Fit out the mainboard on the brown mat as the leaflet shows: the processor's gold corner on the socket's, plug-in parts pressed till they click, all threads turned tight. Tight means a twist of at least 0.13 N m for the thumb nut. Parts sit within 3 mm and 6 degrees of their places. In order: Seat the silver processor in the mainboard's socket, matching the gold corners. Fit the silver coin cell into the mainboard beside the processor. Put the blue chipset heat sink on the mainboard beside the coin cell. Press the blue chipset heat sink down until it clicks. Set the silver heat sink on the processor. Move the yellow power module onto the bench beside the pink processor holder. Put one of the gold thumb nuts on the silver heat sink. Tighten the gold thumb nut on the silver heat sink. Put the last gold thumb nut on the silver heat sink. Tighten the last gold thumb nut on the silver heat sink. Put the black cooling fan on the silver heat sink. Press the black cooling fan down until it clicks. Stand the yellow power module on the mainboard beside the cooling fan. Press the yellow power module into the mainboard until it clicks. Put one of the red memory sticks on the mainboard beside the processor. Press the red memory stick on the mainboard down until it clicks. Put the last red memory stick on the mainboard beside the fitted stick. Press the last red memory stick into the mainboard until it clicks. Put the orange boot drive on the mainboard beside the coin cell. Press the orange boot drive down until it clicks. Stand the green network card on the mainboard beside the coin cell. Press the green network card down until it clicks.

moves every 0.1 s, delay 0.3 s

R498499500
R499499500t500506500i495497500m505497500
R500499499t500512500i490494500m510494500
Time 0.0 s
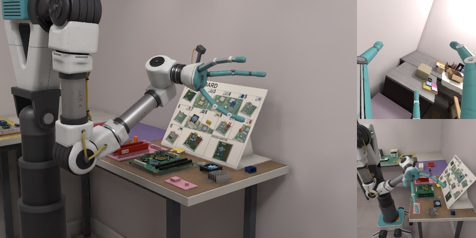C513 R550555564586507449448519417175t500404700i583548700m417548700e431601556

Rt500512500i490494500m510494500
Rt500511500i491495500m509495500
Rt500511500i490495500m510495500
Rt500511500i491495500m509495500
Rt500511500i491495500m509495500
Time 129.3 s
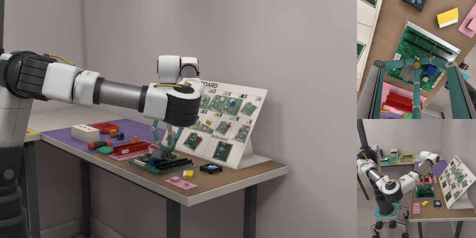C513 R493623644500600500417500444012t500488698i511506698m490507699e502567558

R499498500500523500500t500526489i466483482m531476481
R499498500500521500500t500527488i464482481m533475480
R498498500500521500500
R498498501500520500500
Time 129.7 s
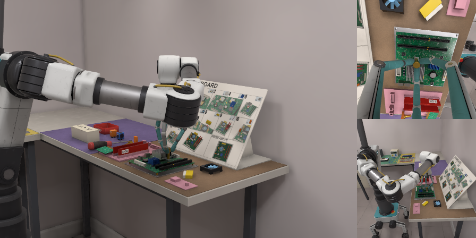C513 R493623644500600500403500476012t500488698i511506698m490507699e502568558

R498497501500520500500
R498497501500520500500
R499497500500520500500
R499498500500520499500i464483481m531474480
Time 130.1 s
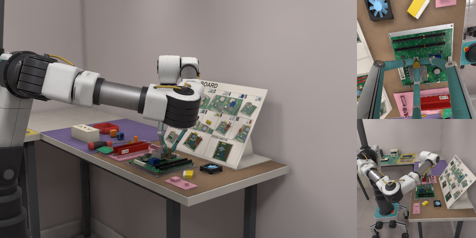C513 R493624644499600500400499499011t500488698i511506698m490507699e502568558

R498498500500518499500
R498498500500516500500
R499497500500514500500
R499497500500513500500i463484481m531473480
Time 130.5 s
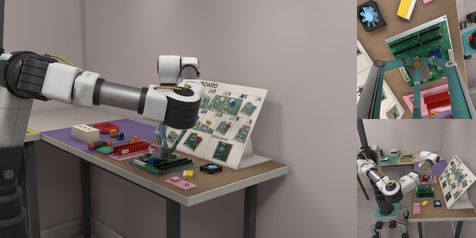C513 R493624644499600500402499520011t500488698i511505698m491507699e502569558

R498497500500512500500
R498498500500512500500
R498498500500512500500i463485481m530472480
R498497500500511500500
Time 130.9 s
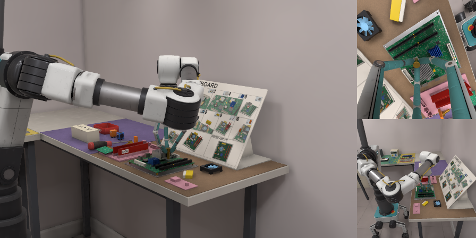C513 R493624644500600500407500536011t500488698i511505698m491507699e502569558

R498497500500508500500
hold
hold
hold
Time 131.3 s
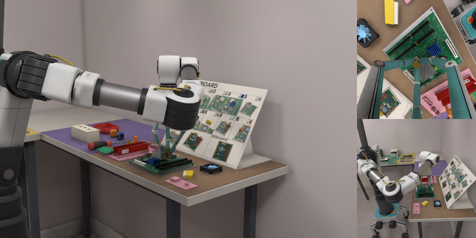C513 R493624644500600500412499548011t500488698i511505698m491507699e502570558

Ri462486481m529471480
hold
hold
hold
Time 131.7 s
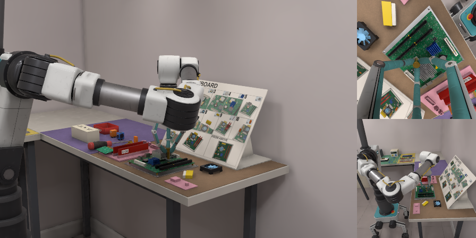C513 R493624644499600500414499551011t500488698i511505698m491507699e502570558

hold
R498496500
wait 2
R498495500500507500500t501527489i462487481m529470480
R498495500500513500500
R498496500500515500500
R498496500500515499500
R498496500500513499500
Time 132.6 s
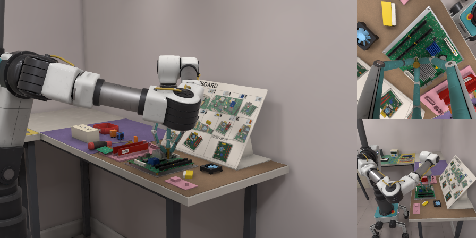C513 R493623644499600500414499552011t500487698i511505698m491506699e502570558

R498496500499513500500
R498496500499513500500
R498496500500512500500
R498496500500510500500
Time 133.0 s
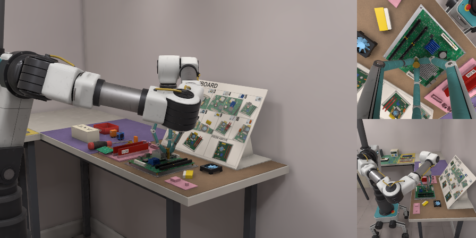C513 R493623644500600501423500564011t500487698i511505698m490506699e502570558

R498496500500508500500i461488480
R498496500500506500500
R498496500500505500500
R498496500500505500500
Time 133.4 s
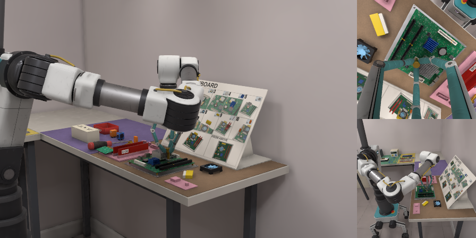C513 R493623644500600500432500573011t500487698i511505698m490505699e502570558

R498498500500499500500
hold
hold
hold
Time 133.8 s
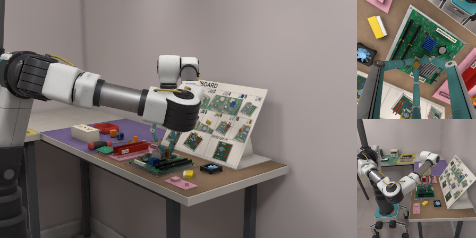C513 R493623644499600500436500577011t500487698i511505698m490505699e501570558

hold
Rt501518493i474491489m521482489
Rt500504499i494498498m505495498
Rt500499500i501500500m499500500
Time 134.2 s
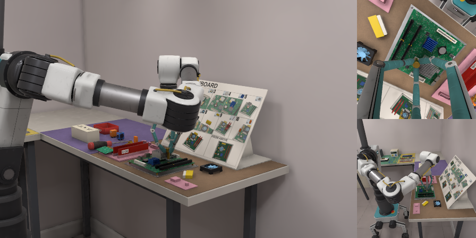C513 R493624644499600500434499575011t500487698i511505698m490505699e501570558

Rt500499500i501501500m499500500
Rt500499500i501502500m498500500
Rt500499500i501502500m498501500
Rt500497500i502502500m497501500
Ri502501500
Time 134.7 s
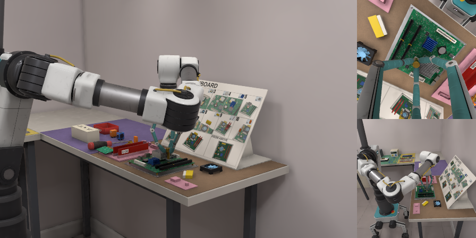C513 R493623644499600500434499575016t500485699i513505699m488506699e501570558

Ri502501500m497502500
Rt500499500i502502500m498502500
Rt500499500m498502500
Ri501502501
Rt500499501i501501501
hold
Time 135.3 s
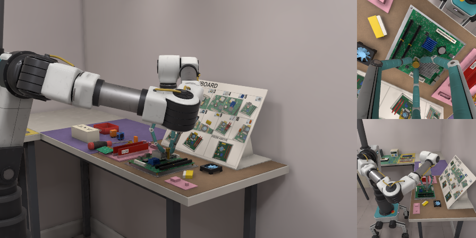C513 R493623644499600500435499576025t500481699i516509699m483509699e501570558

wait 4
R499500500
hold
hold
hold
R499490500e502491499
R497481502500499500500e503484500
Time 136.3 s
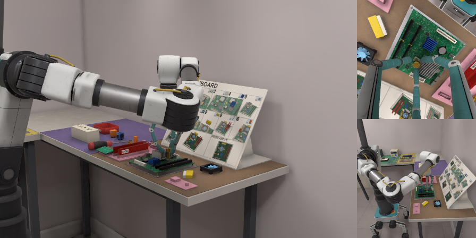C513 R493624644499600500435499576028t500480700i518510700m482510699e501571558

R491476511501494500500e504483508
R482479523503488501500t500498500i502501500m498502500e503489518
R470487537505480501500t500492500i507504500m493504500
R463494548506474501500t500487500i511506500m489507500
R457498554507471501500t500488500i511506500m489506500
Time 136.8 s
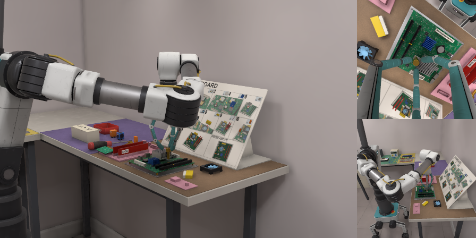C513 R493620645499600501433499575028t500480700i518510700m482510699e502567559

R455500557508469501500
R454501558509469501500
R454502559510468500500
R453502558510468499500
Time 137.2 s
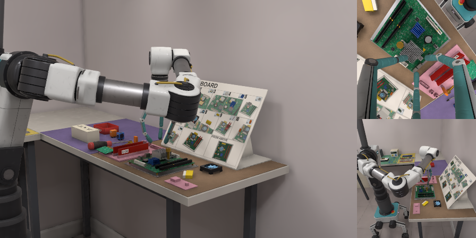C513 R483617658497600506417495556052t500467700i528516700m472516700e502567571

R454502558510469499500
R454501558510469498500
R455502557510470498500
R459505551510473497500
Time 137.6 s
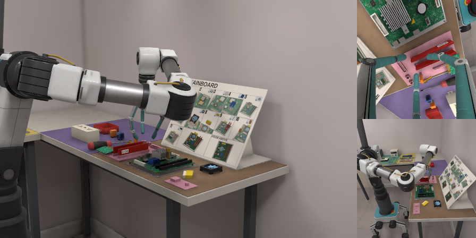C513 R468618677493599513403490524058t500465700i531518700m469517699e499569586

R466508542508478498500
R478514527506485498500
R488517515
R494514506
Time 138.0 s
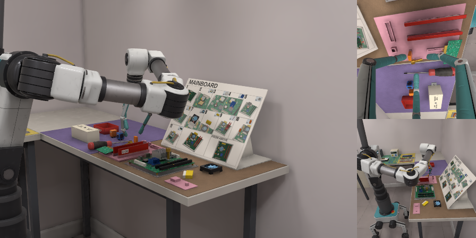C513 R454619696489597520401491490058t500465700i531518700m469517699e494571601

hold
R498503500
hold
hold
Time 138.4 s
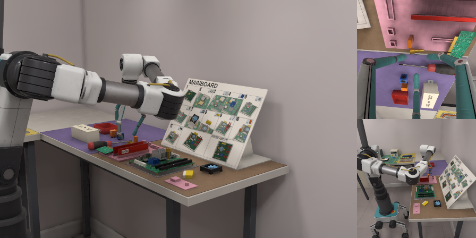C513 R449623703488596524403493477058t500465700i531518700m469517699e491573606

hold
hold
R499501500500498500500
R499503501500496500500
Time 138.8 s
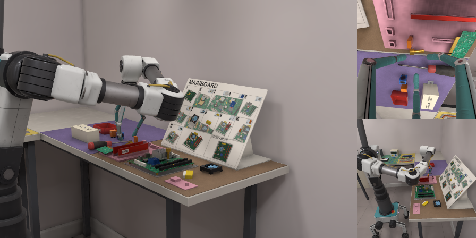C513 R448624703488596524403494477058t500465700i531518700m469517699e491574606

R498505501500495500500
R498506501500496500500
R498506500500497500500
R499506500
R499506500
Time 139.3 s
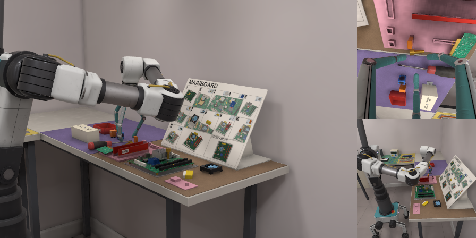C513 R448626703487596524404494473058t500465700i531518700m469517699e491574606

R499506500
R499506500
R499507500
R499507500
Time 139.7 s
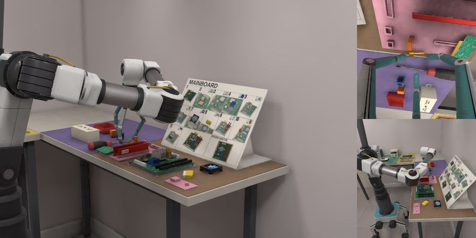C513 R448628703486596523404493471058t500465700i531518700m469517699e491576605

R498506500
R498504500
hold
hold
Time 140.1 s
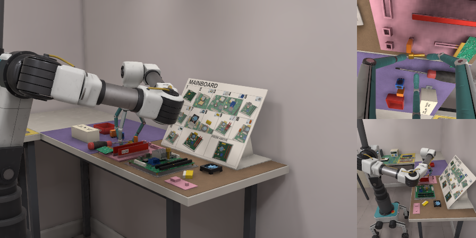C513 R448630703486596523404493471058t500465700i531518700m469517699e491577605

hold
hold
R499500500
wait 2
R499501500t500506500i496497500m504498500
R500501500
R500502500t500506500i496497500m505498500
R501501500t500505500i496497500m505498500
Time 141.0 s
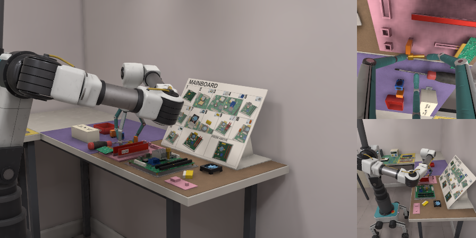C513 R448631703486596523404493471058t500465700i530518700m469517699e490577605

Ri496497500m504498500
Rt500502499i499498500m501499500
Rt500506498i495495498m505497498
Rt500508498i493493498m507496498
